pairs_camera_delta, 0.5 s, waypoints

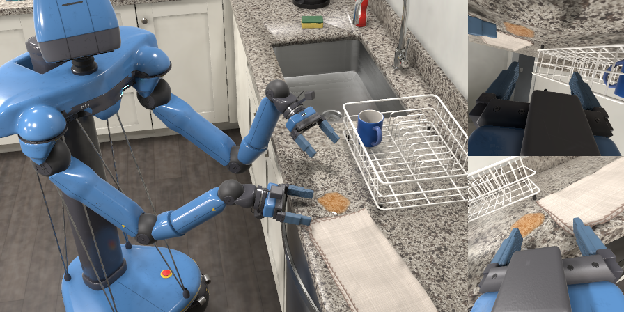R 211 146 1771, 98 18 -4, -16 67 -73, 94. L 270 -32 1872, 60 75 -26, 75 -42 52, 94. Camera 2138, -4 -80 -60

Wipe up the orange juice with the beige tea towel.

R: position x=+1 y=-2 z=-2 rotation rx=+0.7 ry=-0.5 rz=+0.3 | L: position x=+0 y=-5 z=-4 rotation rx=+0.0 ry=+0.0 rz=+0.0
